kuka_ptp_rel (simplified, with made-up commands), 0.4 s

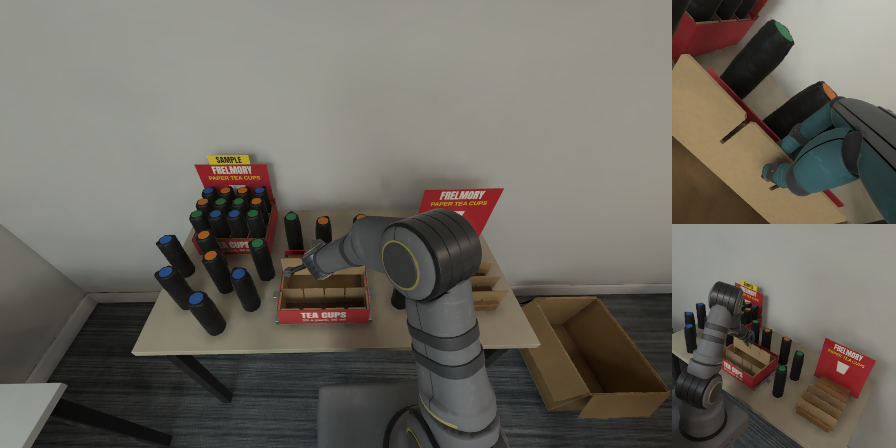R joints -14 30 18 116 -106 27 123, 503 201 894, 13 1 -99, 99 2 13, 0, tips 13 33 104, 17 44 105, 4 44 105. Torso joints 567. Base. Camera 20 158 1541, 70 -2 -71, -2 -100 0

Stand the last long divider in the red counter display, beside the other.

PTP_REL {A1 0.44, A2 8.13, A3 0.51, A4 -1.27, A5 -12.77, A6 4.17, A7 11.51}
GRIP(0.1)
